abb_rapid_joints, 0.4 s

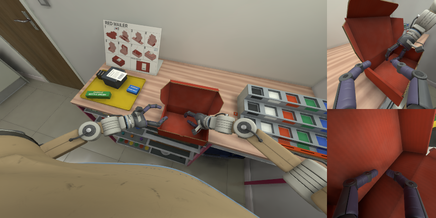R joints 36 17 -63 73 -33 -22 40, 437 -12 905, 34 59 -73, 36 64 68, 18, tips 0 -16 144, 0 19 147. L joints -9 35 -29 109 -14 -2 113, 373 121 1012, 66 -70 -26, -73 -69 0, 50, tips 0 33 146, 0 -33 146. Torso joints 675. Base. Head 17 57. Camera 77 22 1531, 52 16 -84, 29 -96 0
T_ROB_R: MoveAbsJ [36.3,16.9,-62.9,73.1,-32.8,-22.4,40.2], vmax, fine, tool0;
T_ROB_R: g_MoveTo 18.0;
T_ROB_R: Set_thumb [0.0,-16.1,143.7];
T_ROB_R: Set_index [0.0,18.6,146.6];
T_ROB_L: MoveAbsJ [-9.3,34.7,-28.9,108.9,-14.0,-2.3,112.6], vmax, fine, tool0;
T_ROB_L: g_MoveTo 49.8;
T_ROB_L: Set_thumb [0.0,33.4,145.8];
T_ROB_L: Set_index [0.0,-33.0,146.3];
Set_torso [675.2];
Set_base [0.0,0.0,0.0];
Set_head [17.1,57.3];

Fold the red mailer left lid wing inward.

T_ROB_R: MoveAbsJ [35.4,17.1,-62.4,74.7,-32.5,-24.7,41.8], vmax, fine, tool0;
T_ROB_R: g_MoveTo 58.4;
T_ROB_R: Set_thumb [0.0,-56.3,148.9];
T_ROB_R: Set_index [0.0,18.6,146.5];
T_ROB_L: MoveAbsJ [-9.6,35.9,-28.1,111.2,-14.0,-5.8,113.6], vmax, fine, tool0;
T_ROB_L: g_MoveTo 49.7;
T_ROB_L: Set_thumb [0.0,34.1,145.6];
T_ROB_L: Set_index [0.0,-32.7,146.9];
